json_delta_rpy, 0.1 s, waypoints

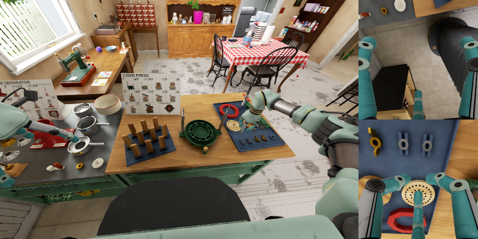R 541 -436 77, 0 -1 -100, 36 93 -1, 32, tips 0 -24 147, 20 12 147, -21 12 147. L 294 380 365, 0 0 -100, 36 -93 0, 142, tips 0 82 147, 71 -41 147, -71 -41 147. Base. Head -4 47. Camera 105 15 665, 68 -6 -73, -8 -100 1

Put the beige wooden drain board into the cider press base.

{"right": {"position": {"x": -0.7, "y": 0.0, "z": 0.1}, "rotation": {"roll": 0.1, "pitch": 0.0, "yaw": -0.5}, "thumb": {"thumb_x": 0.0, "thumb_y": 0.1, "thumb_z": -0.5}, "index": {"index_x": -0.1, "index_y": -0.2, "index_z": 0.0}, "middle": {"middle_x": 0.2, "middle_y": 0.0, "middle_z": 0.0}}, "left": {"position": {"x": -0.2, "y": 0.1, "z": 0.0}, "rotation": {"roll": -0.1, "pitch": -0.1, "yaw": 0.0}}, "base": {"forward": 41.6, "left": 1.0, "turn_left": 0.9}, "head": {"pan": 0.6, "tilt": 0.0}}
